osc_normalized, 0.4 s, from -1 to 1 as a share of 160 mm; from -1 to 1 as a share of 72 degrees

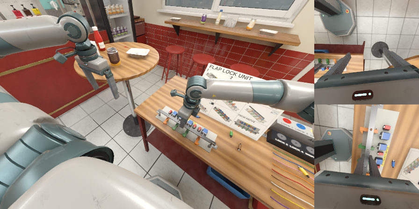R 463 60 64, 0 0 -100, 98 -17 0, 17. L 348 450 230, 0 0 -100, 0 100 0, 128. Base. Camera 124 41 571, 59 32 -75, 48 -88 0

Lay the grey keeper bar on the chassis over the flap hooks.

[0.000, 0.006, -0.016, 0.000, 0.000, 0.000, 1.00, -0.001, -0.003, 0.001, 0.000, 0.000, 0.000, -1.00, 0.000, 0.000, 0.000]
